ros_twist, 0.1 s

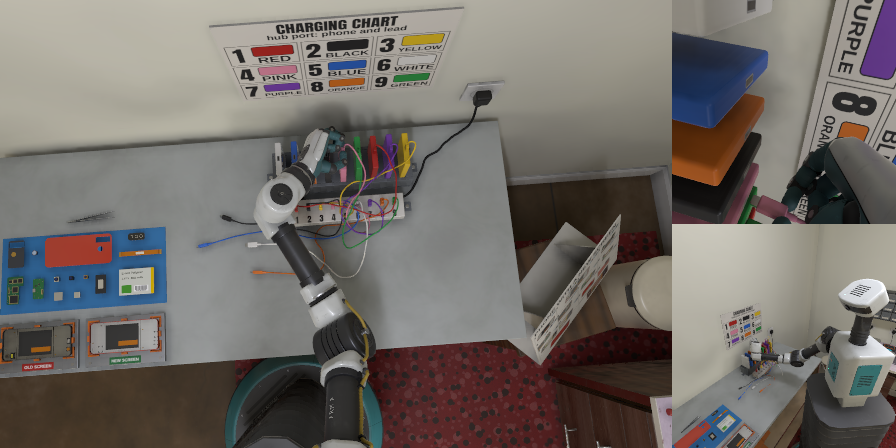R 447 -637 1016, -46 -74 -50, 83 -56 7, 0, tips 19 37 106, 18 58 107, 6 45 63, -10 43 56, -22 42 51. Base. Camera 206 -383 2091, 13 -11 -99, -69 -72 -1

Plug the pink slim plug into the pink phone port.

twist: {linear: {x: -0.004, y: 0.004, z: -0.007}, angular: {x: 0.00, y: 0.20, z: -0.29}}
gripper: {position: 0.000}
thumb: {thumb_x: 0.000, thumb_y: 0.000, thumb_z: 0.000}
index: {index_x: 0.000, index_y: 0.000, index_z: 0.000}
middle: {middle_x: 0.000, middle_y: 0.000, middle_z: 0.000}
ring: {ring_x: 0.000, ring_y: 0.000, ring_z: 0.000}
little: {little_x: 0.000, little_y: 0.000, little_z: 0.000}
cmd_vel: {linear: {x: 0.000, y: 0.000}, angular: {z: 0.00}}
